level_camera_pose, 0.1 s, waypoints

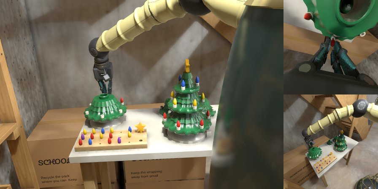R -186 393 1078, 0 95 31, -100 0 -1, 12. Base. Camera 504, -2 36 93, 100 6 0
R453598520500595531400500499012 B500500500

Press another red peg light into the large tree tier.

R453600520500595531400500500000
